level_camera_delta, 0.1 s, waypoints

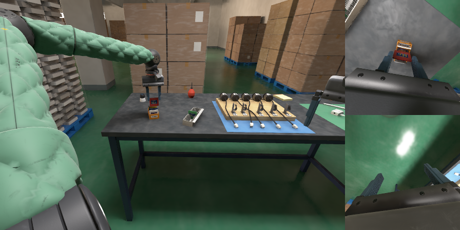R 403 209 327, 0 100 0, -68 0 73, 110. L -104 315 826, 0 100 0, -98 0 -22, 49. Camera 438, 0 45 89, 100 0 0

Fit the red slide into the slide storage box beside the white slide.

R500500501 L494508501500502500495
